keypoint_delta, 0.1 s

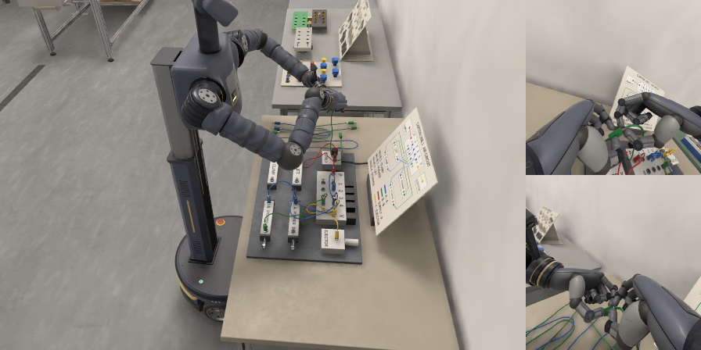R 254 1034 1579, 6 90 43, 90 -23 37, 0, tips 18 36 105, 18 57 108, 7 45 64, -10 42 57, -22 41 51. L 254 1046 1581, -9 30 -95, -99 3 10, 7, tips 18 -31 107, 18 -59 109, 6 -45 64, -10 -42 57, -22 -41 51. Base. Camera 1250, -3 66 75, 100 4 0

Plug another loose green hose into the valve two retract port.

R500499500496502499505500502t500506497i501493496m500501499r500500500l500500500 L500500500492501501507501499t499504499i499493499m500501505r500501502l500501503 B500500500
